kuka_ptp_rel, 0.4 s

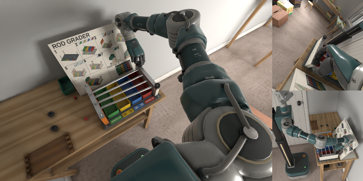R joints 86 38 -107 53 -72 109 13, 541 -321 110, 0 1 -100, -100 -2 0, 34, tips 15 23 124, 24 72 126, 6 71 125, -10 40 64, -22 39 57. Torso joints 703. Base. Head -32 59. Camera 113 -40 629, 44 -27 -86, -53 -85 0

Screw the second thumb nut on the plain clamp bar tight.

PTP_REL {A1 6.79, A2 3.18, A3 -8.83, A4 22.29, A5 -18.99, A6 -6.96, A7 -28.53}
GRIP(33.9)
SET_ring({ring_x 0.0, ring_y -0.1, ring_z 1.1})
SET_little({little_x 0.2, little_y -0.7, little_z 1.0})
SET_torso({t1 -0.9})
